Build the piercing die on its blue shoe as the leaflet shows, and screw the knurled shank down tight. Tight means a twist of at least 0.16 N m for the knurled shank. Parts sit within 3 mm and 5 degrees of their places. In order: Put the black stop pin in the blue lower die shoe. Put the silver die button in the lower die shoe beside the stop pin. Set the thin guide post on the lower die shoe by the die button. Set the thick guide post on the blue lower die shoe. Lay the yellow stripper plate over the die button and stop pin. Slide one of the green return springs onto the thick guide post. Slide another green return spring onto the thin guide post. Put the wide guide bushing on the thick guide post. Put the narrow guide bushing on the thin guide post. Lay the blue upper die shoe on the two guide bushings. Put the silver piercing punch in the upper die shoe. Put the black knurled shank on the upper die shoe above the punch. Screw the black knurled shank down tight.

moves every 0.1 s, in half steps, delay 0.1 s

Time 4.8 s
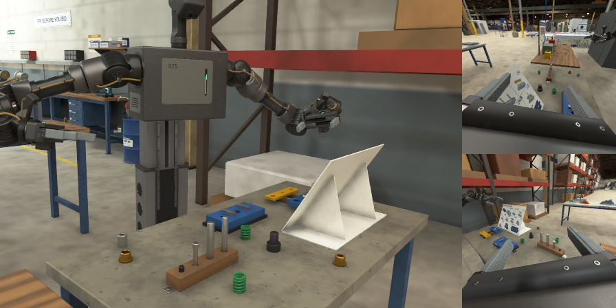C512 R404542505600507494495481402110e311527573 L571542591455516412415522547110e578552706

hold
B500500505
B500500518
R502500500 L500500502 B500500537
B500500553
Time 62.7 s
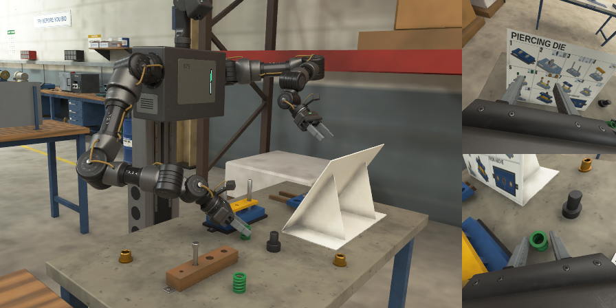C512 R514617538577562511514500401042e399573542 L589555612560558444432500427060e587489692

R500500500
R500500500500500500478
hold
hold
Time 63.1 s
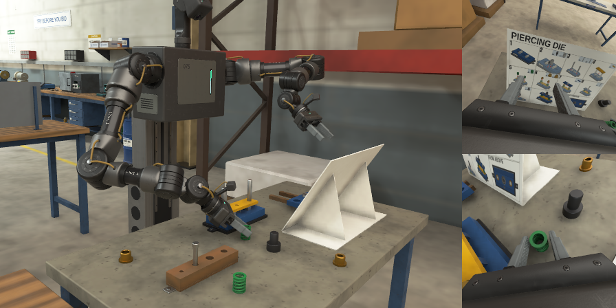C512 R514617538577562511514500401033e399573542 L589554612560557444432500427060e587489692

hold
R500496500
R500482500e500500500
R498462500
R496432506500494500500
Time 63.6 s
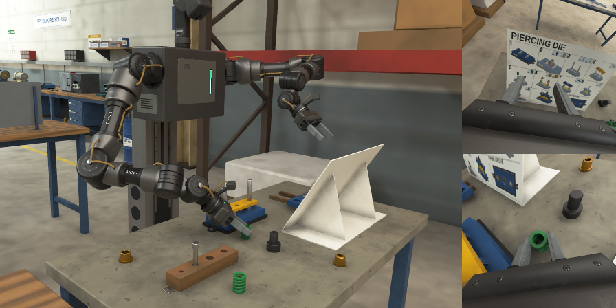C512 R514616538577562511514500401031e399573542 L589554612560558444432500427060e587489692

R491408512500490500500
R487390519500484500500
R479390527500480500500
R468394542500476500500
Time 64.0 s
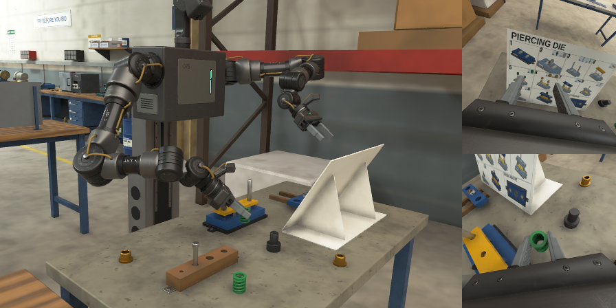C512 R513604539577562514518500402031e399567535 L589554612560557444432500427060e587489692

R457406556502474500500
R445424569502476500500
R440438575502478500500
R444464571500484500500e470484496
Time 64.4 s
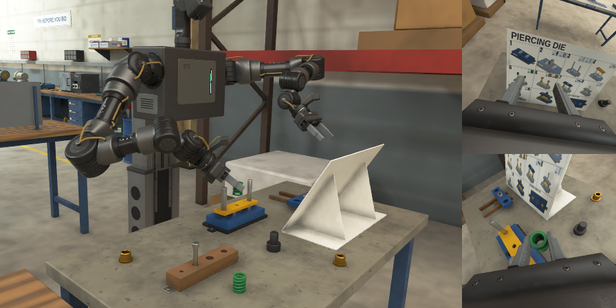C512 R506583549574562526534500406031e396558527 L589555612560557444432500427060e587489692

R453488559500488500500
R472510535
R487518517
R498516506
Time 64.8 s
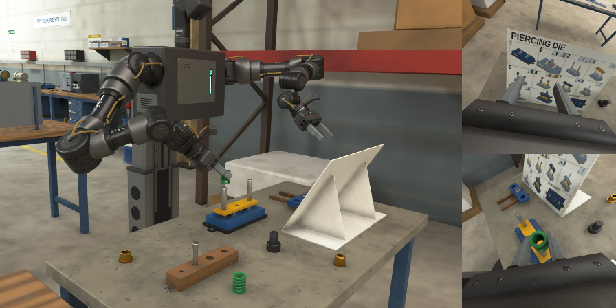C512 R497579560571562532541500409031e391556527 L589554612560557444432500427060e587489692

R500510502
hold
hold
hold
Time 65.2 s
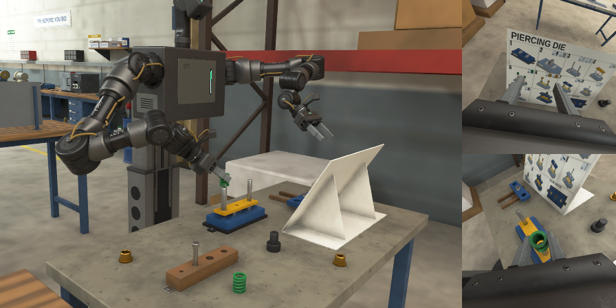C512 R497582560571562532541500409031e390557528 L589554612560558444432500427060e587489692

R500502500
R500506502
R500508502
R498510502
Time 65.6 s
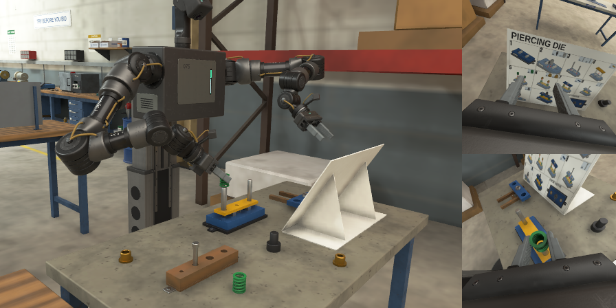C512 R497582560571562532541500409031e390557529 L589554612560557444432500427060e587489692

R498510500
R498510500
R500508500
R500506500
